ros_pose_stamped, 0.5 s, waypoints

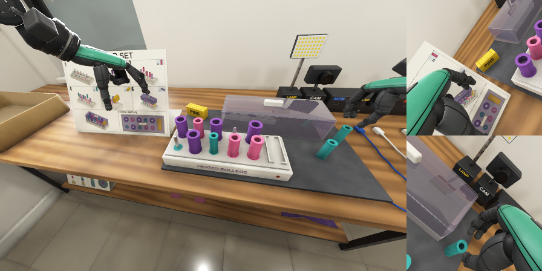R 609 -334 106, 0 0 -100, 100 8 0, 29, tips 15 25 124, 24 69 125, 6 69 125, -10 40 66, -22 39 59. L 536 303 187, 2 0 -100, -86 50 -1, 96, tips 15 9 124, 24 -103 125, 6 -102 125, -10 -40 66, -21 -39 60. Base. Camera 230 18 358, 71 17 -69, 18 -98 -6
right_pose: {position: {x: 0.6090, y: -0.3343, z: 0.1063}, orientation: {x: 0.678, y: 0.735, z: -0.001, w: 0.002}}
right_gripper: {position: 0.0290}
right_thumb: {thumb_x: 0.0150, thumb_y: 0.0250, thumb_z: 0.1243}
right_index: {index_x: 0.0239, index_y: 0.0687, index_z: 0.1253}
right_middle: {middle_x: 0.0064, middle_y: 0.0693, middle_z: 0.1254}
right_ring: {ring_x: -0.0101, ring_y: 0.0400, ring_z: 0.0662}
right_little: {little_x: -0.0215, little_y: 0.0388, little_z: 0.0594}
left_pose: {position: {x: 0.5365, y: 0.3032, z: 0.1868}, orientation: {x: -0.498, y: 0.867, z: -0.004, w: 0.007}}
left_gripper: {position: 0.0960}
left_thumb: {thumb_x: 0.0154, thumb_y: 0.0090, thumb_z: 0.1239}
left_index: {index_x: 0.0242, index_y: -0.1026, index_z: 0.1253}
left_middle: {middle_x: 0.0062, middle_y: -0.1023, middle_z: 0.1253}
left_ring: {ring_x: -0.0101, ring_y: -0.0405, ring_z: 0.0660}
left_little: {little_x: -0.0211, little_y: -0.0390, little_z: 0.0597}
base: {forward: 0.0000, left: 0.0000, turn_left: 0.000}

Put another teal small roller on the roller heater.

right_pose: {position: {x: 0.6105, y: -0.3326, z: 0.0701}, orientation: {x: 0.678, y: 0.735, z: 0.002, w: -0.002}}
right_gripper: {position: 0.0288}
right_thumb: {thumb_x: 0.0151, thumb_y: 0.0248, thumb_z: 0.1243}
right_index: {index_x: 0.0239, index_y: 0.0691, index_z: 0.1253}
right_middle: {middle_x: 0.0064, middle_y: 0.0694, middle_z: 0.1253}
right_ring: {ring_x: -0.0101, ring_y: 0.0401, ring_z: 0.0662}
right_little: {little_x: -0.0213, little_y: 0.0387, little_z: 0.0594}
left_pose: {position: {x: 0.5366, y: 0.3031, z: 0.1867}, orientation: {x: -0.498, y: 0.867, z: -0.004, w: 0.007}}
left_thumb: {thumb_x: 0.0155, thumb_y: 0.0091, thumb_z: 0.1239}
left_index: {index_x: 0.0242, index_y: -0.1027, index_z: 0.1258}
left_middle: {middle_x: 0.0061, middle_y: -0.1020, middle_z: 0.1248}
left_ring: {ring_x: -0.0101, ring_y: -0.0405, ring_z: 0.0662}
left_little: {little_x: -0.0216, little_y: -0.0388, little_z: 0.0598}
base: {forward: 0.0001, left: -0.0001, turn_left: 0.000}
